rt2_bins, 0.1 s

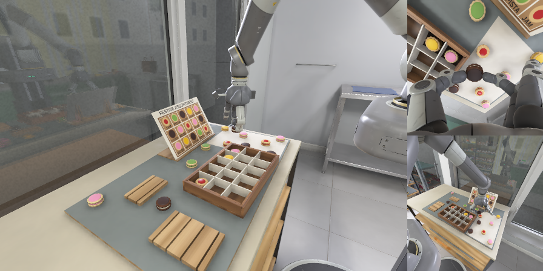R 563 30 109, 1 0 -100, 72 -70 1, 32, tips 0 -30 158, 30 113 167, 0 25 160, -30 113 167. Base. Camera 123 677 414, 64 -65 -41, -72 -69 -1

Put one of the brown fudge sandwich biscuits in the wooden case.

0 112 137 126 128 128 135 207 128 128 128 128 128 128 128 128 128 128 128 128 128 128 128
